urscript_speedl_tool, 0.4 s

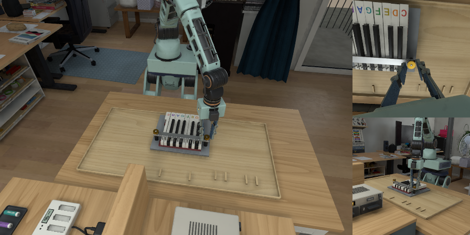R 134 694 647, 0 100 0, 98 0 18, 32. Base. Camera 779, 0 68 74, 100 0 0

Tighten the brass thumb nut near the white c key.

speedl(in_tool([0.002, 0.001, 0.001, 0.01, 0.02, 2.06]), a=5)
rq_move(255)
set_base([0.000, 0.000, 0.000])
